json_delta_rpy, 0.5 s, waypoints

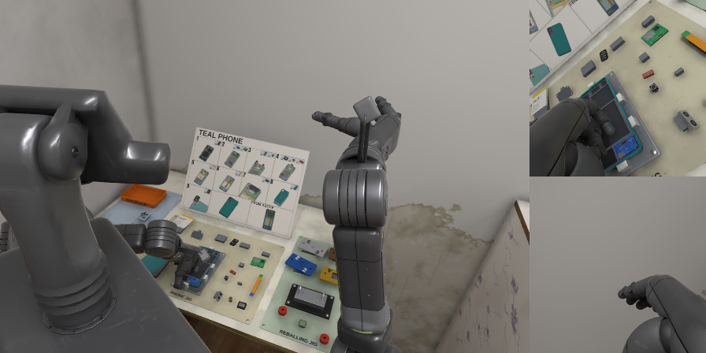R 458 31 591, 38 92 0, 92 -38 10, 96, tips 15 -12 123, 21 106 124, 4 106 125, -13 107 122, -28 104 102. L 283 327 36, -13 -7 -99, -87 -47 15, 38, tips 15 -11 113, 15 -83 115, 6 -44 74, -10 -41 65, -21 -39 59. Base. Camera -33 -291 814, 57 62 -54, 75 -66 5

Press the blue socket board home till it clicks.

{"right": {"position": {"x": -0.2, "y": 0.0, "z": 0.0}, "thumb": {"thumb_x": 0.0, "thumb_y": 0.1, "thumb_z": 0.0}, "index": {"index_x": 0.0, "index_y": -0.1, "index_z": 0.0}, "ring": {"ring_x": 0.0, "ring_y": -0.1, "ring_z": 0.0}}, "left": {"position": {"x": -18.7, "y": -11.0, "z": -0.7}, "rotation": {"roll": -0.6, "pitch": 1.2, "yaw": 0.1}, "thumb": {"thumb_x": 0.0, "thumb_y": 0.0, "thumb_z": 0.9}, "index": {"index_x": 0.1, "index_y": 0.1, "index_z": 0.1}, "middle": {"middle_x": 0.0, "middle_y": 0.1, "middle_z": 0.8}, "ring": {"ring_x": -0.1, "ring_y": 0.0, "ring_z": 0.0}, "little": {"little_x": 0.3, "little_y": -0.4, "little_z": -0.6}}, "base": {"forward": 0.0, "left": 0.1, "turn_left": 0.0}}
